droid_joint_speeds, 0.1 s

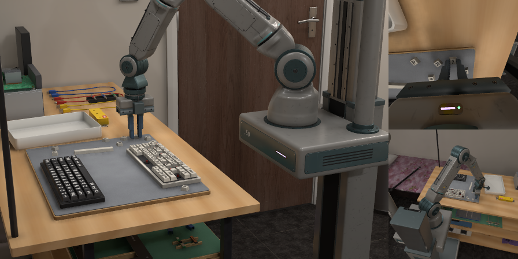R joints 30 42 -12 108 15 31 -142, 442 -312 28, 0 -1 -100, -100 -1 0, 15. Torso joints 526. Base. Camera 988 1479 646, -37 -88 -31, -92 39 0

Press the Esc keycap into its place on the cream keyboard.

[-0.03, -0.13, -0.03, 0.02, -0.04, 0.11, 0.04, 1.00, 0.000, 0.000, 0.000, 0.00]
